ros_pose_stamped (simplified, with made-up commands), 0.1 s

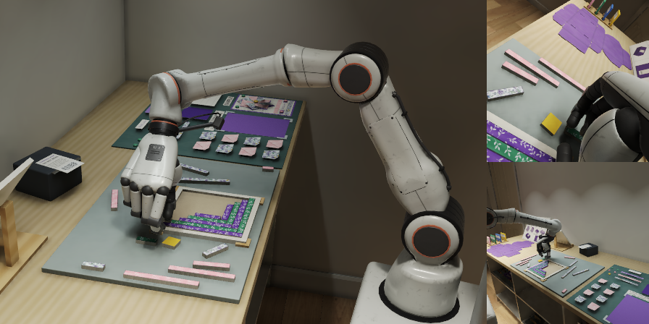R 610 121 42, -2 -1 -100, -12 99 -1, 14, tips 24 41 155, 25 91 157, 9 62 105, -14 58 92, -30 55 83. Base. Camera 100 1226 782, 26 -86 -43, -95 -32 6
pose: {position: {x: 0.6095, y: 0.1209, z: 0.0418}, orientation: {x: 0.061, y: -0.998, z: 0.005, w: 0.009}}
gripper: {position: 0.0139}
thumb: {thumb_x: 0.0240, thumb_y: 0.0413, thumb_z: 0.1552}
index: {index_x: 0.0249, index_y: 0.0912, index_z: 0.1569}
middle: {middle_x: 0.0088, middle_y: 0.0617, middle_z: 0.1049}
ring: {ring_x: -0.0139, ring_y: 0.0580, ring_z: 0.0917}
little: {little_x: -0.0300, little_y: 0.0546, little_z: 0.0833}
base: {forward: 0.0000, left: 0.0000, turn_left: 0.000}

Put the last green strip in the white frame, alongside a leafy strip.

pose: {position: {x: 0.6271, y: 0.1482, z: 0.0307}, orientation: {x: 0.062, y: -0.998, z: 0.002, w: 0.002}}
gripper: {position: 0.0142}
thumb: {thumb_x: 0.0241, thumb_y: 0.0413, thumb_z: 0.1552}
index: {index_x: 0.0249, index_y: 0.0911, index_z: 0.1568}
middle: {middle_x: 0.0087, middle_y: 0.0617, middle_z: 0.1051}
ring: {ring_x: -0.0139, ring_y: 0.0570, ring_z: 0.0936}
little: {little_x: -0.0302, little_y: 0.0554, little_z: 0.0847}
base: {forward: 0.0000, left: -0.0001, turn_left: 0.000}
